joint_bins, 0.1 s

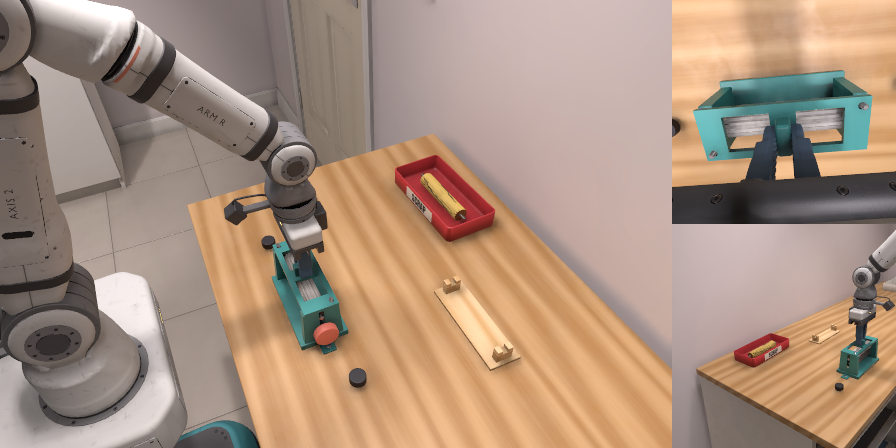R joints 0 7 132 0 41 2, 419 0 104, 0 0 -100, 4 100 0, 13. Torso joints 421. Base. Camera 258 -594 750, 26 69 -68, 91 -41 -7

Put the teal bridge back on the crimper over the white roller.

128 128 128 128 128 128 54 128 128 128 128
